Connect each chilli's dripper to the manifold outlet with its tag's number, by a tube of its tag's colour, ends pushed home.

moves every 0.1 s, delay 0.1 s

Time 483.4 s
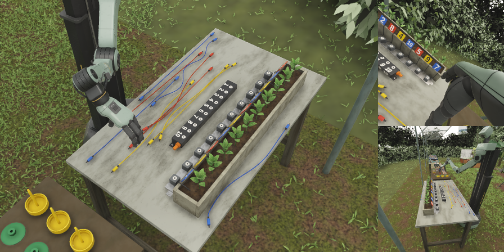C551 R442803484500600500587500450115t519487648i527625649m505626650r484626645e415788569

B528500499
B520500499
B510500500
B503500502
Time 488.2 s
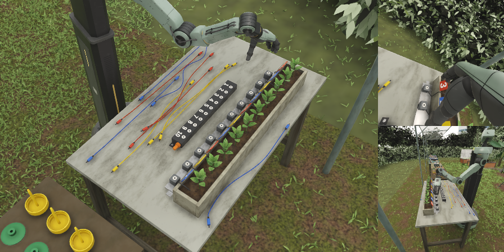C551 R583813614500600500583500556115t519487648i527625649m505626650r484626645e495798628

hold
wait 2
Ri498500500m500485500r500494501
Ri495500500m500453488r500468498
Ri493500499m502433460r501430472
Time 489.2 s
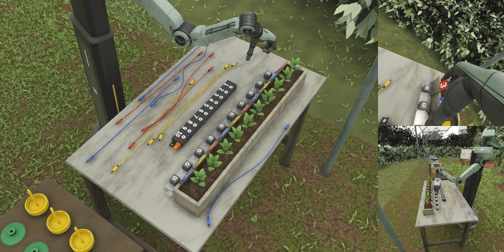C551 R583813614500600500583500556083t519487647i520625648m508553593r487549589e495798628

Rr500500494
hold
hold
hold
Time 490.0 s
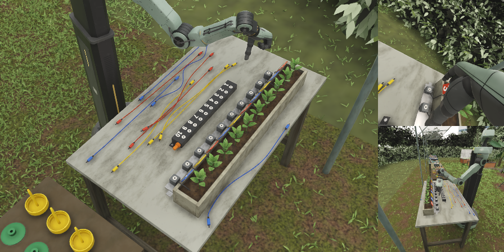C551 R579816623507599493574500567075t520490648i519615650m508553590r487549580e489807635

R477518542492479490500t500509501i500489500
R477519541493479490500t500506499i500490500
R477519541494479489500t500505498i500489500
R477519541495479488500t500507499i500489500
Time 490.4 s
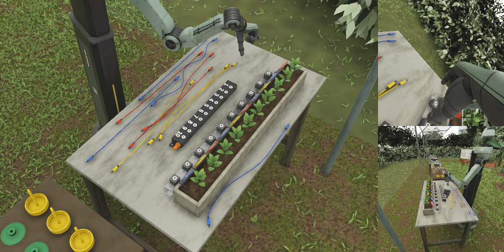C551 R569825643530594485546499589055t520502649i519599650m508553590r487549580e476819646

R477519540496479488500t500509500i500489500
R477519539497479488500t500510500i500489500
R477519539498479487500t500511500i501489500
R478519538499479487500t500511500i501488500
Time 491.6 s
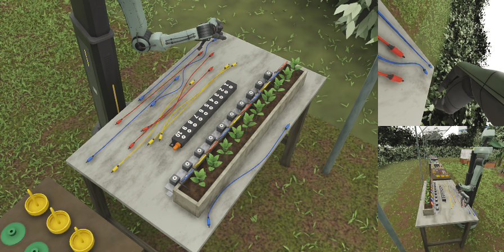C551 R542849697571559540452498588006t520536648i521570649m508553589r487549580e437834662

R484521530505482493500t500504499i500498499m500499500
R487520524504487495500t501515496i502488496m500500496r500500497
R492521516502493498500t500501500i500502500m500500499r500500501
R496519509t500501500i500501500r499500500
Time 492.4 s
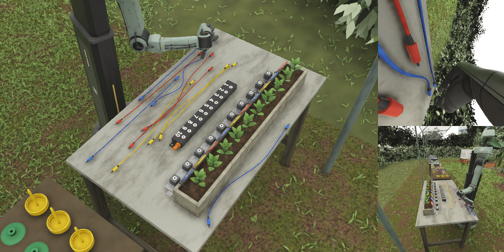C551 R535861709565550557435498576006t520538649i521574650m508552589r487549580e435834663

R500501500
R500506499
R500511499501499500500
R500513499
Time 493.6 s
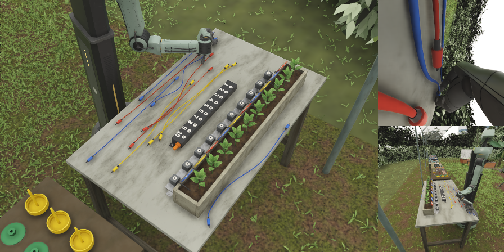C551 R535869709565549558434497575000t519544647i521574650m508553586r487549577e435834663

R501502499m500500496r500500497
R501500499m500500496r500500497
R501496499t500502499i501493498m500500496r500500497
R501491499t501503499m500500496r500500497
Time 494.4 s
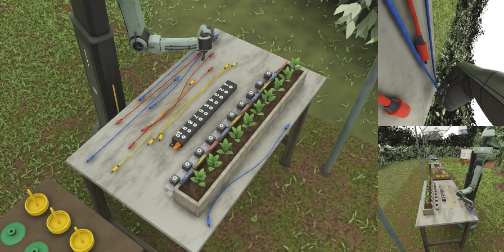C551 R535861709565550558435497576000t520545648i521570650m508553579r486550570e435834663

Rt500501500m500500503r500500502
Rt500499501i500501501m500499510r500498509
Rt500502501i500499501
Rr500499506
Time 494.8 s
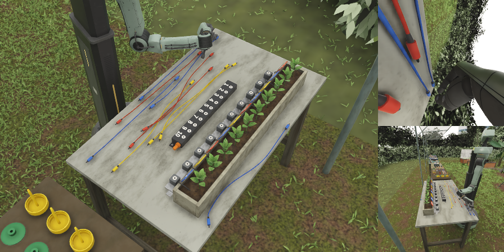C551 R535860709565550558435497576000t520545649i522570650m508552588r486548578e435834663

Rt500504500i500495500
Rt500505500i501496500
Rt500494500i500504500
Rt500490500i499509500
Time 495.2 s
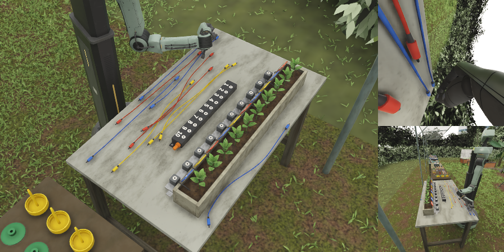C551 R535860709565550558435497576000t520546649i522568650m508552590r486548579e435834663

Rt500489500
hold
hold
hold
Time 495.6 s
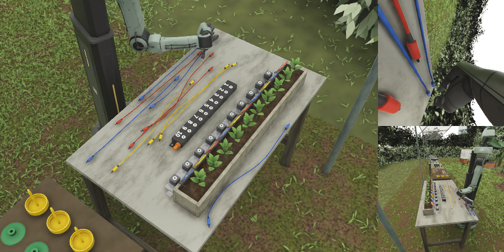C551 R535860709565550558435497576007t520537649i521575650m508552590r486548579e435834663

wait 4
R507493506500489500500
R513488510500479500500
R512499508499483501500
R506514504499491501500
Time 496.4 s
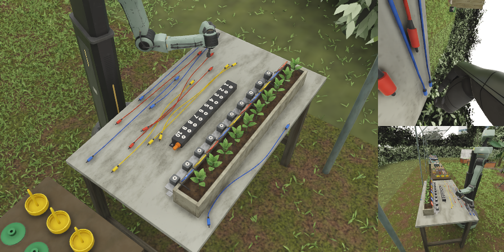C551 R538857712553549569422498562007t520537649i521575650m508552590r486548579e449832662

R501512502
hold
hold
hold
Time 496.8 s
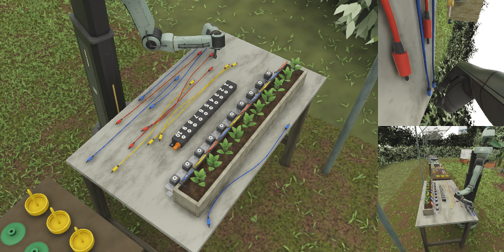C551 R538861713549550571419498558007t520537649i521575650m508552590r486548579e451831662

hold
hold
R499505499
R499512499501501500500
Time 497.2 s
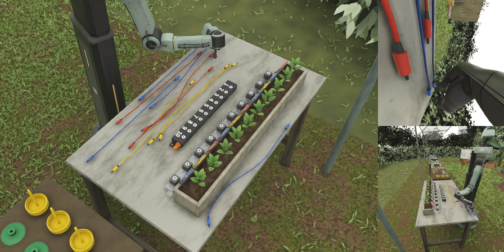C551 R538861713549550571419498558007t520537649i521575650m508552590r486548579e451831662

R500515500
R500514500500501500500
R500511500
R500509500t500503500i500498500
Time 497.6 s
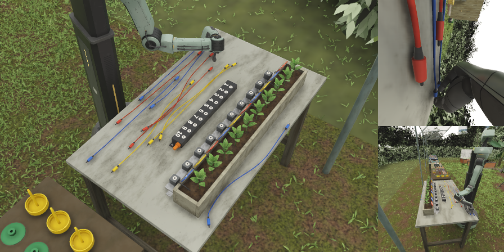C551 R538868713550550571420497559007t520537649i521575650m508552590r486548579e451831662

R500506500t500504499i500497499
R500504500500501500500t501507498i501493498m500500498r500501498
Rt502511497i502489497m500499496r500500496
R500504500i502488497
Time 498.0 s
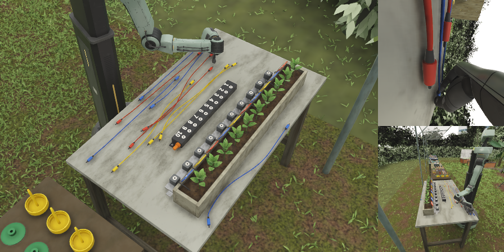C551 R538869713551549571420497560000t519544647i521574650m508552588r486549578e450831662

Rm500500496r500500497
R501502499m500500496r500500497
R501499499m500500496r500500497
R501496499m500500496r500501497
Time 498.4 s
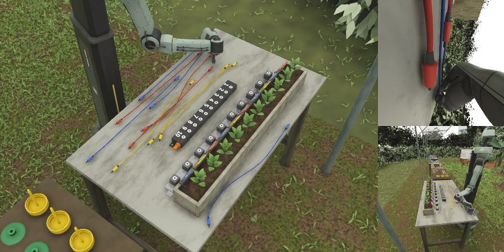C551 R538869713551549571420497560000t520545647i521572650m508552584r486548574e450832662

R500492499t500505499i501493498m500500496r500501497
R499487500t500503499i501497499m500500496r500501497
R499484501t499502500i500498500m500501498r500501498
R500482501i500498499
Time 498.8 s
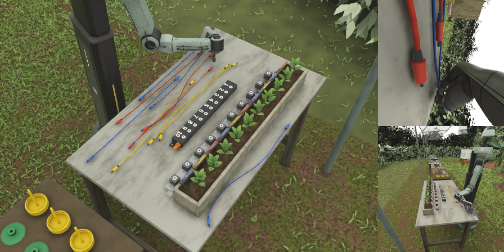C551 R538864712551549570420497560000t520544648i522571650m508552579r486550570e450832662

R501486500i500497499m500501501r500501501
Rt501503499i501496499m500500502
R500499500
hold
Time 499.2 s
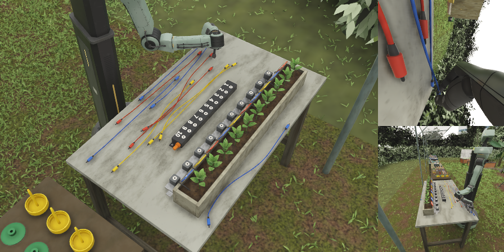C551 R538860712551549570420497560000t520544648i522572650m508553580r486551571e450832662

hold
hold
R507490497500504500500t500504499i500495499
R514481494500511500500t500505499
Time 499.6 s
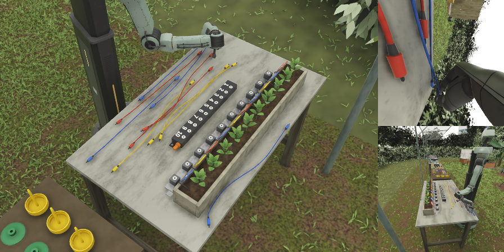C551 R540858712553549569421497562000t520543648i522571650m508552580r486551571e450832662

R515479495499520500500m500501499
R512480498499528500500t501506498i501494498m500501498r500500499
R509479500499531500500t501507498i501493498m500501497r500500498
R508479500499532500500t501508497i502492497r500501497
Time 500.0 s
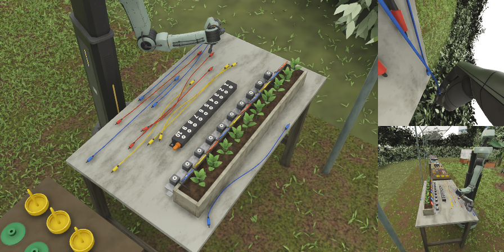C551 R547849709574551544450498587000t520544648i521571650m508554578r486551570e438834664

R507481497499532501500t501510497i502491497m500500498
R506483493500532501500t501511497i502490497
R506488490500529501500i501489497
R507493488500526502500t501510497
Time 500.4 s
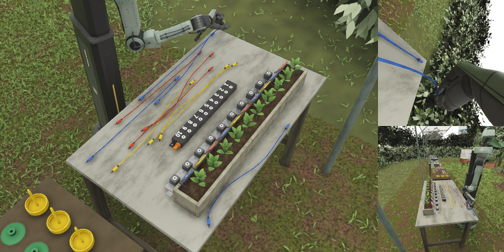C551 R550842706584554509490499599000t520545648i522571650m509554577r486552568e426835664

R508497487500525502500t501511496i501488496m500501499
R508498487500524502500
R508498487500524502500
R509498487501524503500
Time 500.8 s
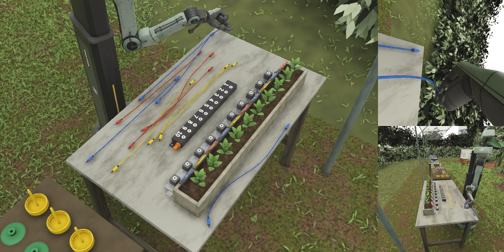C551 R554841697578557475532499595000t519545648i521570650m509554576r486552568e424835664

R510499487501524504500
R510500486501525504500
R512499483502528504500
R513499481504530505500
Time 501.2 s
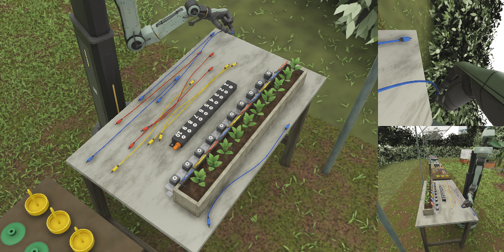C551 R557841691562562453561499579000t519545648i521570650m509555576r486552568e432834667

R514498480505531505500
R515499479505532505500
R515499479506531505500
R514498478508531504500
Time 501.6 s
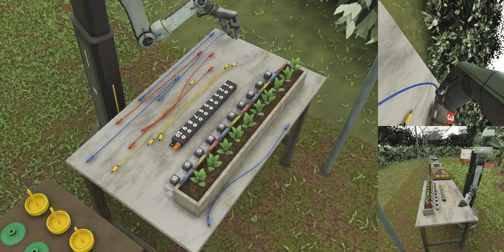C551 R562841679526572436593500538000t519545648i521570650m509555576r486552568e448832673

R514498477509531503500
R514499476509530502500t503512497
R514499475510530501500
R513498475511530500500
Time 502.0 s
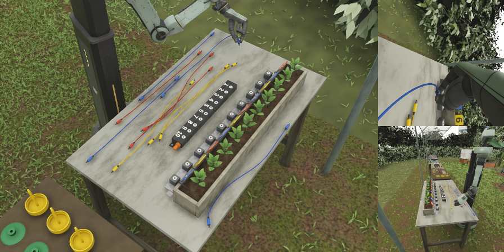C551 R566841670498580440600500498000t519545648i521570650m509555576r486552568e465826677

R512498475511529498500
R512498474511529496500
R511498474511529495500
R511498474511528494500
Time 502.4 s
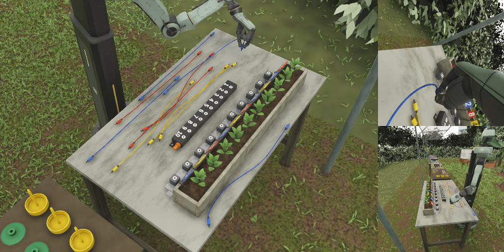C551 R571840658478591465586501449000t520545648i521570650m509555576r486552568e478819675

R510499474510528492500
R509499474509528491500
R508499474509528489500
R507498475508528488500
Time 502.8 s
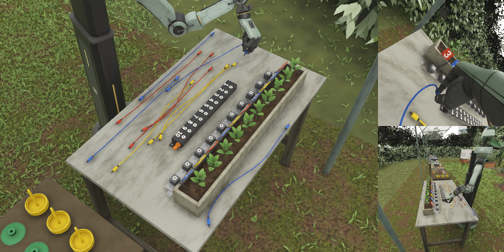C551 R576840648481597489556502417000t520545648i521570650m509555576r486552568e486814670

R507499475507527487500
R507500476506527486500
R506500477504527485500
R506499477502527484500
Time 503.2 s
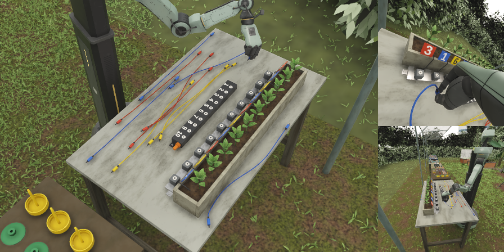C551 R579840639497600502523503403000t520545648i521570650m509555576r486552568e489812665

R506500478500526483500
R506501479499526483500
R506502479498526483500
R507502480496526483500
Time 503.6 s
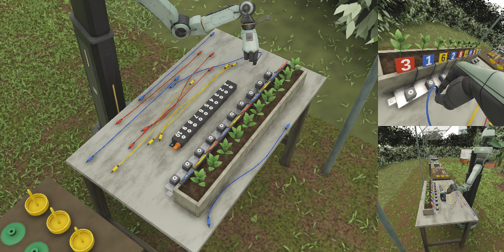C551 R583841627527596497478503403000t520545648i521570650m509555576r486552568e489812663

R507503481493526483500
R507507482493524484500
R508513481494519487500
R508518481495514491500
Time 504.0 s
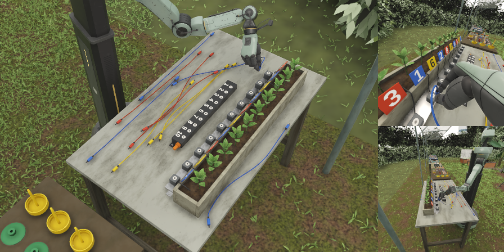C551 R588844618543587475446503416000t520545648i521570650m509555576r486552568e492810662

R505522488t502512496i502490497
R501520496499502499500
R499511500
Rt502511496i501490497r500500499
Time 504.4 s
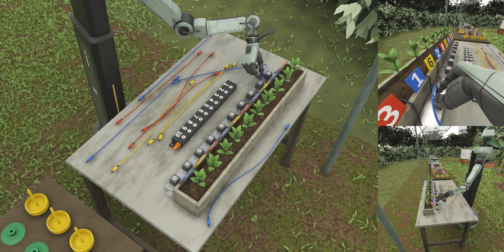C551 R589851614545584470440503420000t520546648i522570650m509555576r486552568e493809662

Rt501507497i500494498
R500500500t501504499i500495499m500499501r500500501
Rm500499502
Rr500499502
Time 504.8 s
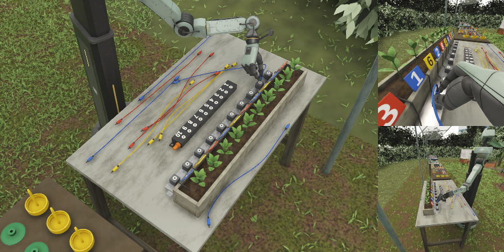C551 R589852614545584470441503420000t520545648i521571651m509554576r486552568e493809662

Rm500500502
hold
hold
hold
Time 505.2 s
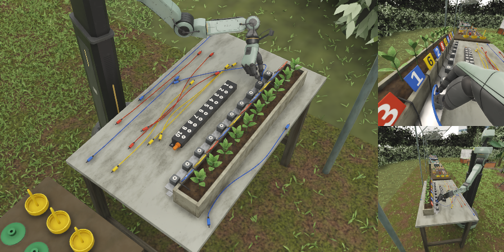C551 R589851614545584470441503420000t520545648i521571651m509554578r486551569e493809662

hold
hold
hold
hold
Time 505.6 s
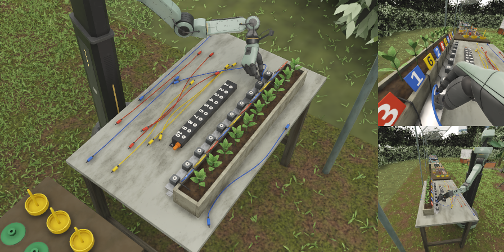C551 R589851614545584470441503420000t520545648i521571651m509554578r486551569e493809662

R499501500499500499500
R498502500498500498500
R498503501497500498500
R499503501497500498500
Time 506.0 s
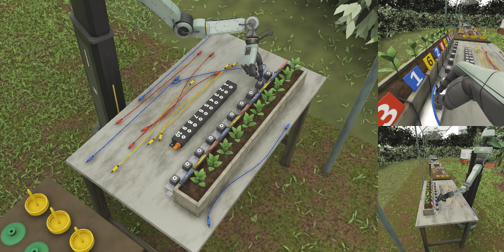C551 R588852614546583468441502420000t520545648i521571651m509554578r486551569e491810662

R499504501
R499504500
R500504500
R500504500
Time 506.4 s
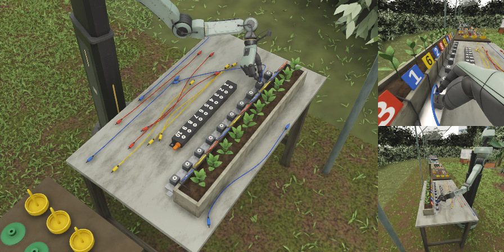C551 R588854615547582467441502419000t520545648i521571651m509554578r486551569e491811663

R500503500
Rt501507498i501494498m500500499
R500502500500500500500t501508497i501493497r500501499
Rt501509497i502491497m500500498
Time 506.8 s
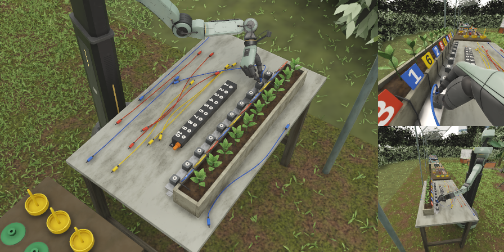C551 R588854615548581467441502420000t520545648i521571651m509554578r486551569e491811663

Rt501512495i502488496
R500503500t502516494i503484494
R499505500t502517494i503482494r500500499
R499506500
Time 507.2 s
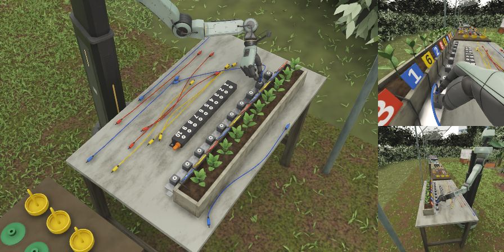C551 R588855615548581467441502420000t521547647i522570650m509554576r486552568e491811663

R500507500t501516494
hold
hold
hold
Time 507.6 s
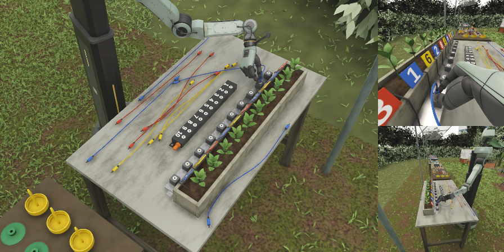C551 R588856615548581466441502420000t521547647i522570650m509554576r486552567e490811663

R500502500
R501500499t500512496i501487496
R501500499t500504499i500495499
Rt501500500i501500500
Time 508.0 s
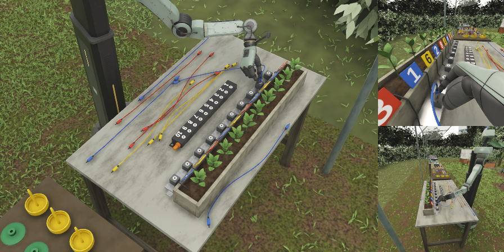C551 R588855615548581467441502420000t520546648i522571651m509554576r486552567e491811663

Rt501499500i501500500
Ri500501500
Rt500499500
Rt500498499i500502499
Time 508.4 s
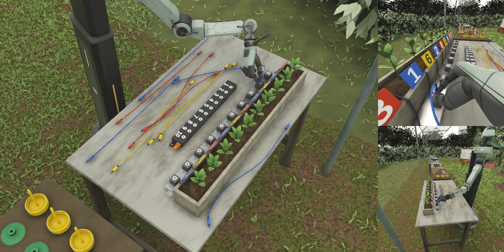C551 R588855615547581467441502419000t521544648i522573651m509554576r486552567e491811663

Ri500502499
hold
R500499500t500499500m500499503r500499502
R500498500t499498501i499500500m500499507r500499506
